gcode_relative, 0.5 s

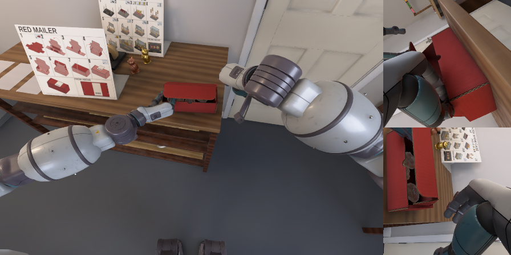R 649 -155 955, 47 -40 -79, 74 67 9, 63, tips 21 16 153, 30 100 155, 6 100 154. L 696 129 868, 100 -3 -9, 3 100 -3, 0, tips 20 -46 152, 27 -63 154, 5 -65 153. Base. Camera 215 2 1344, 54 2 -84, 3 -100 0

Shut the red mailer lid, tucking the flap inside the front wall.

T1 G91 G1 X49.5 Y56.6 Z16.8 A9.3 B23.2 C-17.9 S62.6
